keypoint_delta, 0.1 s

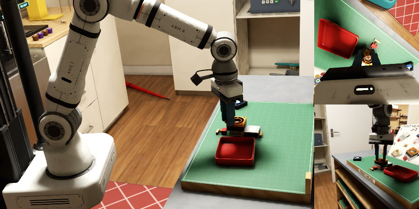R 137 594 1140, 0 100 -1, -32 1 95, 25. Camera 685, -5 42 91, 99 12 0

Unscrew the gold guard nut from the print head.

R499500500491500497510500501
